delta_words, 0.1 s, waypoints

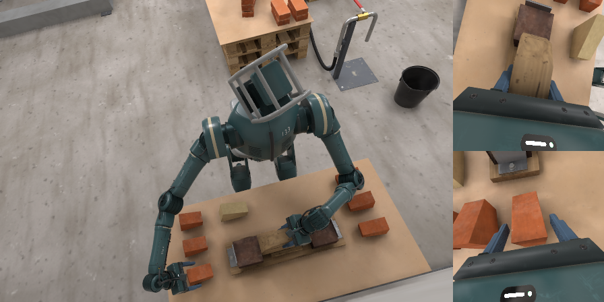R -283 1276 128, 58 79 20, 33 0 -94, 83. L 95 1188 254, -55 83 -12, -23 -1 97, 54. Base. Camera 1338, -10 86 49, 99 12 0

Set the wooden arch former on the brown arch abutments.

R right 9 down 21 away 4 tipaway 0 L down 11 ccw 1 close 10 B500500500
